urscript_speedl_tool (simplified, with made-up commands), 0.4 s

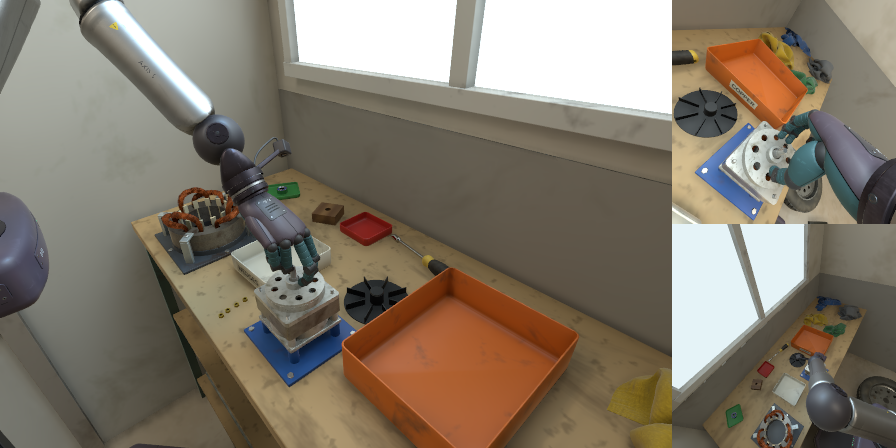R -93 386 502, 0 100 0, 77 0 -64, 44, tips 15 17 124, 24 77 125, 6 77 125, -10 41 66, -21 39 60. Base. Camera 1360, -3 51 86, 100 5 0

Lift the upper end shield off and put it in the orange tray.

speedl(in_tool([0.000, 0.000, 0.017, 0.00, 0.00, 0.00]), a=5)
rq_move(136)
set_thumb([0.000, 0.000, 0.000])
set_index([0.000, 0.000, 0.000])
set_middle([0.000, 0.000, 0.000])
set_ring([0.000, 0.000, 0.000])
set_little([0.000, 0.000, 0.000])
set_base([0.000, 0.000, 0.000])
